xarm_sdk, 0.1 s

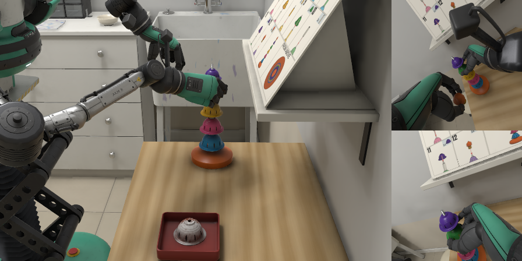R 586 2 215, 22 80 -55, 96 -26 0, 28, tips 15 17 124, 15 76 126, 7 43 74, -10 40 66, -21 39 60. L 465 35 246, 1 0 -100, -99 -15 -1, 22, tips 15 -25 124, 24 -63 125, 6 -63 125, -10 -43 56, -22 -42 51. Base. Camera 590 -1102 653, -4 89 -45, 100 4 -1
right.set_servo_cartesian([586.2, 1.6, 214.6, 179.8, -56.5, 74.8])
right.set_gripper_position(250)
right.move_thumb(15.1, 16.6, 124.4)
right.move_index(15.0, 76.4, 125.6)
right.move_middle(6.6, 43.3, 73.8)
right.move_ring(-9.7, 39.9, 66.1)
right.move_little(-21.4, 38.9, 59.7)
left.set_servo_cartesian([464.7, 34.8, 246.2, -179.4, 0.2, -81.4])
left.set_gripper_position(199)
left.move_thumb(14.9, -25.4, 124.2)
left.move_index(23.9, -63.0, 125.5)
left.move_middle(6.1, -62.7, 125.1)
left.move_ring(-10.4, -42.7, 55.6)
left.move_little(-21.8, -41.6, 50.9)
base.move(0.0, 0.0, 0.0)

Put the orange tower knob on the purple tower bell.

right.set_servo_cartesian([586.1, 1.8, 213.5, 179.9, -56.5, 74.8])
right.set_gripper_position(199)
right.move_thumb(15.2, 20.5, 124.4)
right.move_index(15.0, 70.8, 125.6)
right.move_middle(6.6, 43.3, 73.9)
right.move_ring(-9.7, 39.8, 66.1)
right.move_little(-21.0, 39.4, 59.3)
left.set_servo_cartesian([498.6, 25.0, 282.6, -179.5, 0.2, -79.4])
left.set_gripper_position(63)
left.move_thumb(16.0, -38.5, 121.2)
left.move_index(22.8, -55.9, 123.1)
left.move_middle(6.3, -57.3, 122.7)
left.move_ring(-10.7, -43.0, 55.2)
left.move_little(-21.3, -41.6, 50.9)
base.move(0.0, 0.1, 0.0)
